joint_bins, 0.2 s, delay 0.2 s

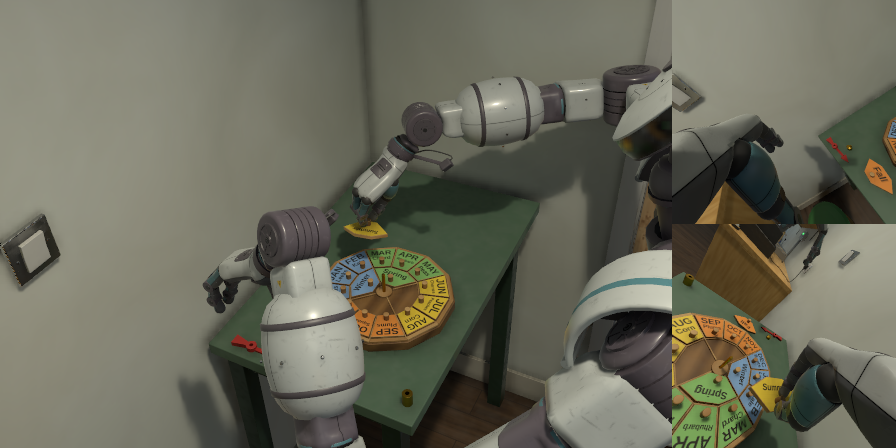R joints 76 63 -66 101 88 -45 -43, 728 -295 156, 28 -5 -96, 39 92 7, 0, tips 21 43 153, 24 71 155, 9 56 79. L joints 58 27 -19 122 28 -112 32, 673 188 315, 0 0 -100, -100 0 0, 119, tips 21 14 152, 30 -130 154, 6 -130 154. Torso joints 511. Base. Camera 45 870 1205, 43 -66 -62, -86 -50 -8

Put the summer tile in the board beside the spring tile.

125 124 133 126 151 104 84 0 128 128 128 128 128 128 128 128 128 128 128 128 128 128 128 128 255 128 128 128 128 128 128 128 128 128 128 128 128 128
